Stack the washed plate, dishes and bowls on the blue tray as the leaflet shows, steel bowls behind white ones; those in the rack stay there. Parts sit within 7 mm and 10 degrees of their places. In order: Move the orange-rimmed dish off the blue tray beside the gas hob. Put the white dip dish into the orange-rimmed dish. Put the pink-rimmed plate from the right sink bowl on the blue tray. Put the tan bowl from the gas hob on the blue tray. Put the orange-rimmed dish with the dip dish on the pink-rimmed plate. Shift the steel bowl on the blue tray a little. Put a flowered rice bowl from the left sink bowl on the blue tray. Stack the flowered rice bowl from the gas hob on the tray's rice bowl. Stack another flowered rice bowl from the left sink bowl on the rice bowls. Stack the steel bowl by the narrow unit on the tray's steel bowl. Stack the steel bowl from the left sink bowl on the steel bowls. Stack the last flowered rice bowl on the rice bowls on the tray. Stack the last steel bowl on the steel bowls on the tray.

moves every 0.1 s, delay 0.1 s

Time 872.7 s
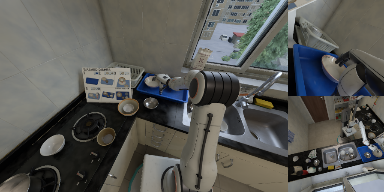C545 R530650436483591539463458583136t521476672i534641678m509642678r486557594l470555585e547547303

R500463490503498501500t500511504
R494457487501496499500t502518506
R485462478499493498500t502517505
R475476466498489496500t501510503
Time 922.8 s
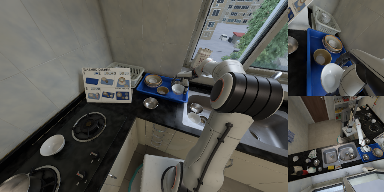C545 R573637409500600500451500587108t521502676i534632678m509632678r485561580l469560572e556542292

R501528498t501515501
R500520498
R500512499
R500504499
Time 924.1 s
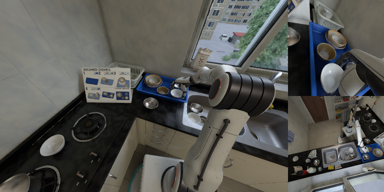C545 R573649409500600500451500587111t521500676i534633678m509633678r485561580l469560572e558544295

Rt500498500i500502500m500503500
Rt500494500i500505500m500506500r500499502l500499502
Rt500491501i500506501m500510500r501496505l500500504
Rt500491500i500506501r500497509l501498505
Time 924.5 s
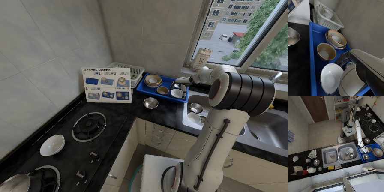C545 R573649409500600500451500587121t521495676i534637678m509637678r485560581l468559573e558544295

Rt500496500i500505500r500500506l502497508
Rr500500504
Rr500500503l500500504
Rr500500503l500500503
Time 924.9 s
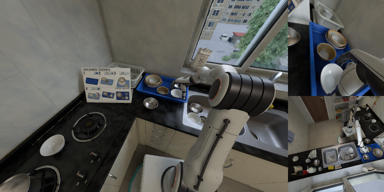C545 R573649409500600500451500587133t521489676i534643678m509644678r486558589l470556582e558544295

R500498499r500500503
R500496499r500500503
R499486499l501499501
R496478498500499500500r500500502
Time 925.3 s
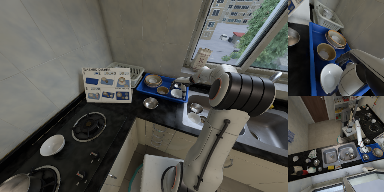C545 R573648409500600500451500587133t521489677i534644678m509644678r486557592l469556584e557544295

R481479489500496499500
R463487480500492500500
R453493474500490500500
R451496473499490500500
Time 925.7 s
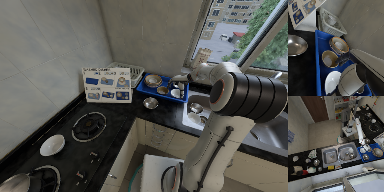C545 R563640403500600501444500583133t521489677i534644678m509644678r486557594l470555585e553540289

R450497473499490500500
R450498473499490501500
R450498472499490501500
R451498472499490501500
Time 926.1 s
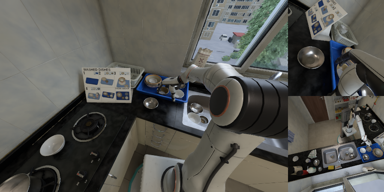C545 R541640392501600501432500574133t521489677i534644678m509644678r486557594l470555585e547536279

R451497473499490501500
R451497473499489501500
R450498473499489501500
R451498473500490501500
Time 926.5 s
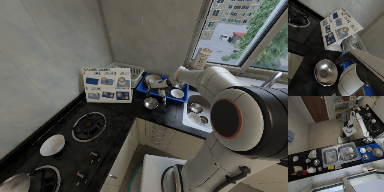C545 R520639380502600501422501562133t521489676i534644678m509644678r486557594l470555585e542534270

R451498473500490502500
R451497472499490502500
R450498472499490501500
R451498473499490501500
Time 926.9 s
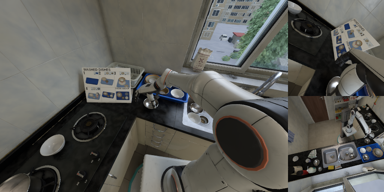C545 R498638369501600501413501550133t521489676i534644678m509644678r486557594l470555585e540533263

R450498473499489501500
R450497473499489502500
R451497473500490502500
R451498473500490502500
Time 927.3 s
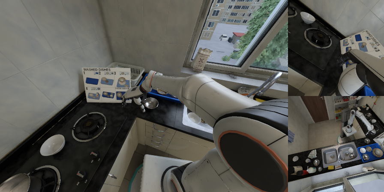C545 R477637357502600500407501536133t521489676i534644678m509644678r486557594l470555585e539532261

R451498473499490502500
R452498473499490502500
R452497473500490502500
R450497473500490501500
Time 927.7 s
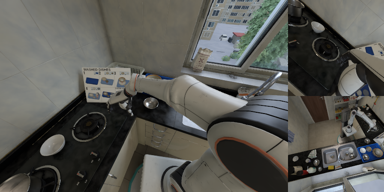C545 R456636346502600500402501521133t521489676i534644678m509644678r486557594l470555585e537532262

R450498472499490501500
R451498473499490502500
R451498473499490502500
R451498473500490502500
